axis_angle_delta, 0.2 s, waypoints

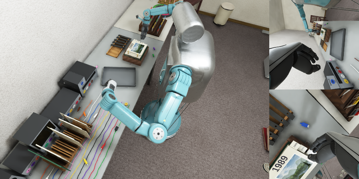R 380 -472 118, 13 81 -57, -26 -53 -81, 13, tips 15 33 124, 24 61 125, 7 61 125. L 472 290 302, 61 -32 -73, 26 94 -21, 14, tips 15 -32 124, 24 -62 125, 7 -62 125. Base. Camera 218 798 1110, 8 -55 -83, -97 -22 5

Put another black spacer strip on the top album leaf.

right position: 0.0 -0.1 0.5; rotation: 0.97 0.17 0.15 0.3; gripper: 1.5; thumb: 0.0 -0.3 0.0; index: 0.0 0.3 0.0; middle: 0.0 0.3 0.0
left position: -0.1 0.0 0.0; rotation: -0.13 0.08 -0.99 0.4; gripper: 1.4; thumb: 0.0 0.0 0.0; index: 0.0 0.0 0.0; middle: 0.0 0.0 0.0
base: 0.0 0.0 0.0
